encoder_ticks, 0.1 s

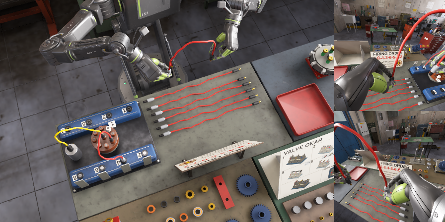R joints 102 57 -74 115 89 -59 78, 478 -103 355, 1 68 -74, 100 0 0, 4, tips 18 33 124, 16 60 126, 7 45 62, -10 43 55, -22 42 51. L joints 74 45 -39 115 76 -79 76, 481 98 350, 1 -68 -73, -100 0 -1, 2, tips 17 -35 124, 16 -59 126, 7 -45 63, -10 -43 56, -22 -42 51. Torso joints 441. Base. Camera 1061 -373 1458, -36 16 -92, 41 91 0
3207,2702,1201,3355,3056,1379,2940,4,18,33,124,16,60,126,7,45,62,-10,43,55,-22,42,51,2889,2565,1608,3355,2914,1146,2911,2,17,-35,124,16,-59,126,7,-45,63,-10,-43,56,-22,-42,51,441,0,0,2048

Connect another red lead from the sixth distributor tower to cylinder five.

3201,2706,1208,3361,3061,1394,2948,0,18,44,121,18,48,122,7,45,62,-10,44,55,-21,41,51,2882,2563,1615,3365,2915,1157,2932,0,18,-45,121,18,-48,122,7,-45,64,-10,-43,55,-21,-41,52,441,0,0,2048
